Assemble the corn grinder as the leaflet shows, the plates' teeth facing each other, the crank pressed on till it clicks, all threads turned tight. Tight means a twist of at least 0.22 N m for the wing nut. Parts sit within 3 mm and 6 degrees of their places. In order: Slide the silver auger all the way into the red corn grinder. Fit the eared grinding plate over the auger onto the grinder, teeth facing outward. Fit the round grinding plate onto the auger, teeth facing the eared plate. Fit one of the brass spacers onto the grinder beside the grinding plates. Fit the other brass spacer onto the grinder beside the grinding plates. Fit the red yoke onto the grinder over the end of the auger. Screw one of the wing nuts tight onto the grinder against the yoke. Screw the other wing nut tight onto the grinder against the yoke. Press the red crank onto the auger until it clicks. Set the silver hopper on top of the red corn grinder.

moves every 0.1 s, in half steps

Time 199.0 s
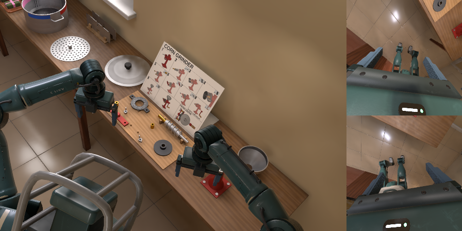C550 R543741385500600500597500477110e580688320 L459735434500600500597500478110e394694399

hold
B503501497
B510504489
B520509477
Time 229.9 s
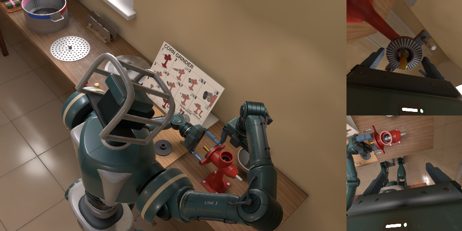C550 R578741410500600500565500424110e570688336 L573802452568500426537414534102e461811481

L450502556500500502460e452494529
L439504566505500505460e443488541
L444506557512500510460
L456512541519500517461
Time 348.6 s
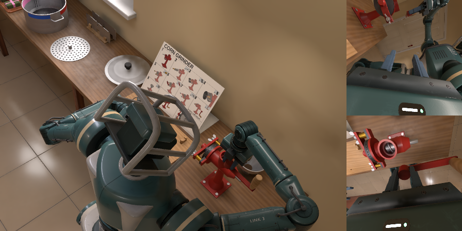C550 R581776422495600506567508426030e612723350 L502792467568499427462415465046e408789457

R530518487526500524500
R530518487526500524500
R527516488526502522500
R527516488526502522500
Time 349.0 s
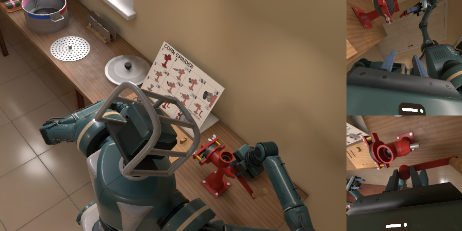C550 R588780419476594526562535430030e614733332 L502792467568500427462415465046e408789457

R528520488526500522500
R529522490526500522500
R527520490526502522500
R527522488526502524500
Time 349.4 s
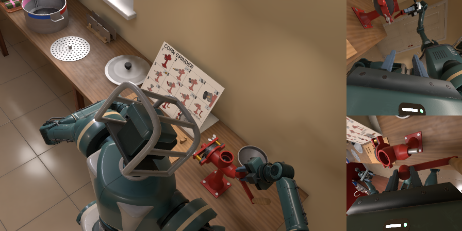C550 R593785417460580544554559440030e612742319 L502792467568500427462415465046e408789457

R528522488526500524500
R529524490526500522500
R527524492526500522500
R525524490526500522500
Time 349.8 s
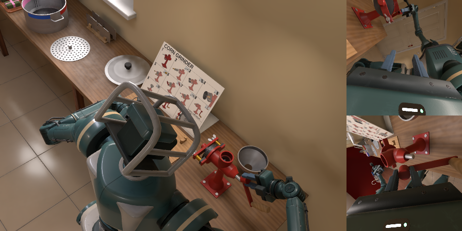C550 R599791415446561558540579455030e608748311 L502792467568500427462415465046e408789457

R525524490526502522500
R525526492526502522500e496524499
R526526496526500522500
R524526498526500522500
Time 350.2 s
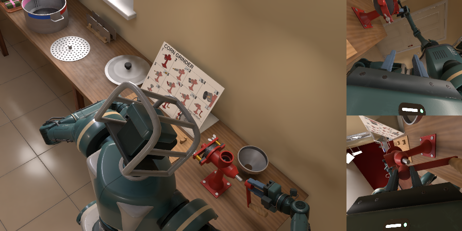C550 R605796414437537569524593472030e607755310 L502792467568500427462415465046e408789457

R522526501528500522500e495556519
R521526503528500522500e492566526
R518526510526500524500e489568532
R515522516526502522500e488568540
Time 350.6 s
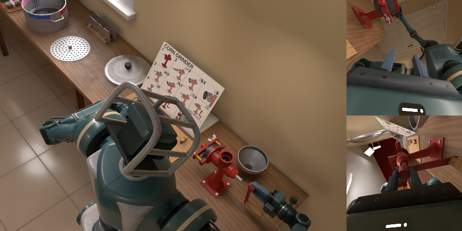C550 R609802415433511573507599492030e605768315 L502792467568500427462415465046e408789457

R501516520519502517500e487560534
R491510522510500511500e487540524
hold
R497500505502500500500
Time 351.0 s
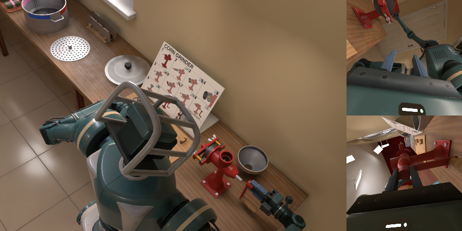C550 R608804418433501574500600499030e603777321 L502792467568500427462415465046e408789457

hold
hold
R500498500500500502500
R500498500
hold
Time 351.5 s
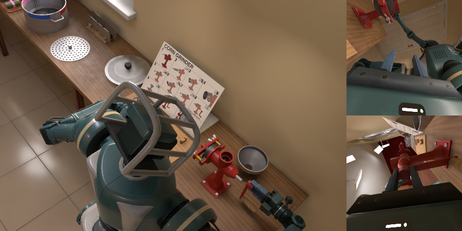C550 R608804418433500574499600500030e603777321 L502792467568500427462415465046e408789457

hold
R481496497502498500500
R467494493502496502500e487512482
R469494495e487516484
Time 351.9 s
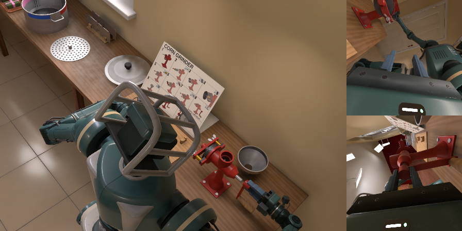C550 R604803418432499573499600501030e602778319 L502792467568500427462415465046e408789457

R482496501e491512491
R491498507e494510501
R491500509e495512505
R490500512e495512505
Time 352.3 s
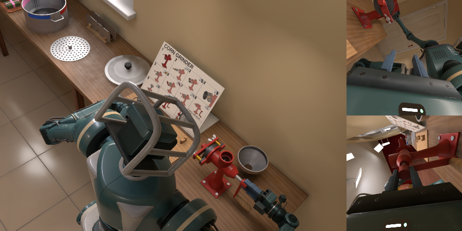C550 R601803419432499573499600501030e600781318 L502792467568500427462415465046e408789457

R488498512e495512505
R491498507
hold
hold
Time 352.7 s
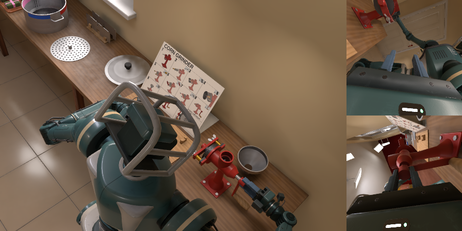C550 R600803420432499573499600501030e599782318 L502792467568500427462415465046e408789457

R491498509e497510507
R483498519e492520511
R481498521e490522512
R486498514e491516509
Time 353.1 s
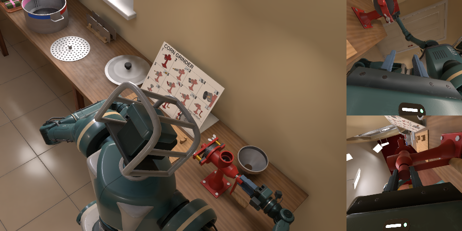C550 R598803423432500573499600500030e598785319 L502792466568500427462415465046e408789457

R484498516e492516511
R481498519e492516511
R481498519
hold
hold
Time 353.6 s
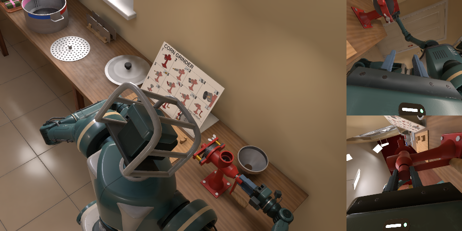C550 R597803423432500573500600500030e596786320 L502792466568500427462415465046e408789457

R489498510
R494498503e495512507
R502498498e491514505
R505498493e493512505
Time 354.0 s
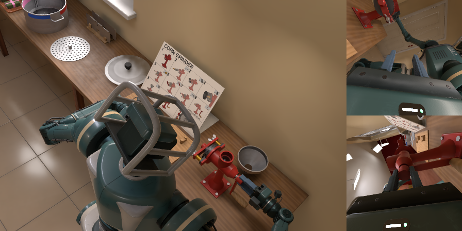C550 R597803423432500573500600500030e596787320 L502792467568500427462415465046e408789457

R507498493
hold
hold
R504498497502498502520
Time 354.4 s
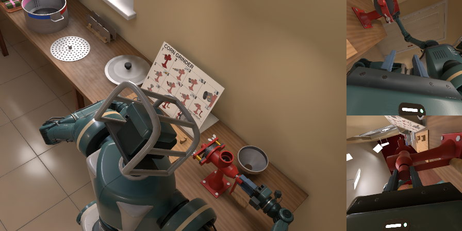C550 R597803423432500573500600500031e595788320 L502792467568499427462415465046e408789457

R500498500e495510507
hold
hold
hold
hold
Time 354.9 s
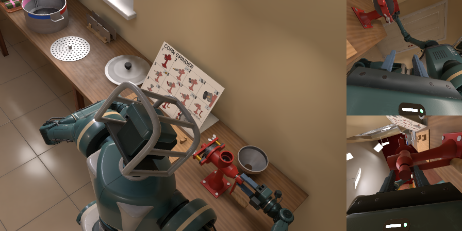C550 R597803423431499573499600501050e594789321 L502792467568500427462415465046e408789457

R524502482494502499480
R548504469488506498500
R552504480479510497500
R537506505471512498500
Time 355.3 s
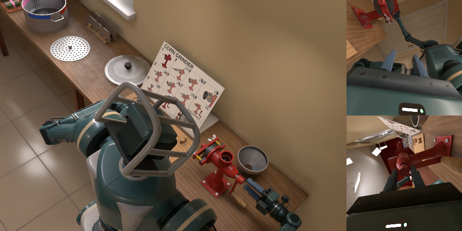C550 R605804419434506575500600492032e596786318 L502792466568500427462415465046e408789457

R527504520467514497500
R522504523465514495500
R517504522465514497500
R515504522467514497500
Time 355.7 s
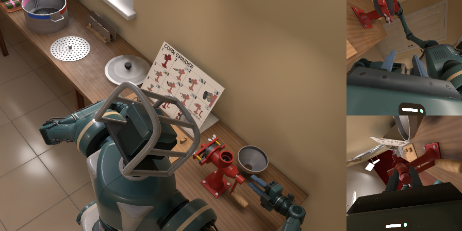C550 R610805424443527577500594467030e600780318 L502792467568500427462415465046e408789457

R511504523467514495500
R509504521467514495500
R507504521467514497500
R507504521467514497500
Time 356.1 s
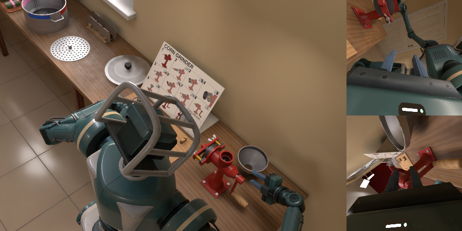C550 R612806429452548573499583444030e604774321 L502792467568500427462415465046e408789457

R505504519467514497500
R505504519467514497500
R505504518465512497500e519470534
R503504518465512497500e518472540
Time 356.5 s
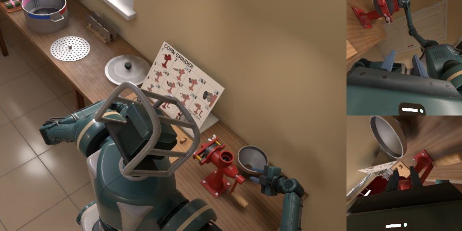C550 R613806433460567563494567426030e609768327 L502792467568500427462415465046e408789457

R505504518467514497500e516474542
R503504518467514497500
R505502518467514495500
R505504518467514495500
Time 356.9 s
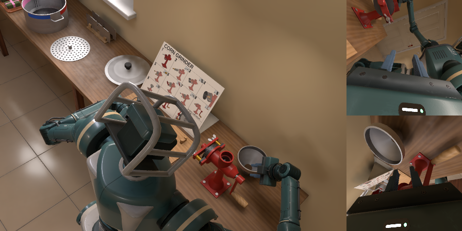C550 R614807437469582548488546412030e612763337 L502792467568500427462415465046e408789457

R504504516467514497500
R504504516465514497500
R506504515465514495500
R506506515467512495500
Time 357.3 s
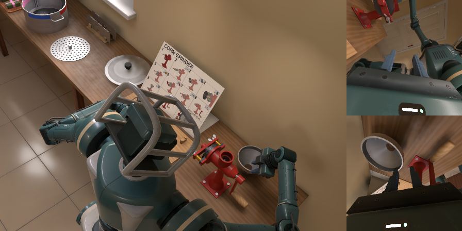C550 R616808440476593528479523405030e612759351 L502792467568500427462415465046e408789457

R508506515467512497500
R510506515469514496500
R508512511477510497500
R505516505486506498500
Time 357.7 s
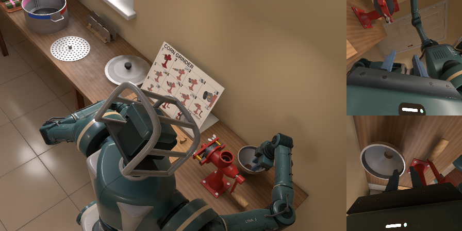C550 R617810443480597509470503405030e610756364 L502792467568500427462415465046e408789457

R502512502
R500504500498500498500
hold
hold
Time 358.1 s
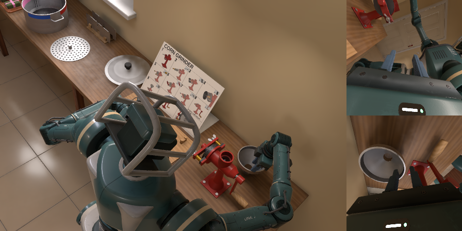C550 R618811443481598506469500405030e609756366 L502792467568500427462415465046e408789457

hold
R496526499
R491548497
R493554497
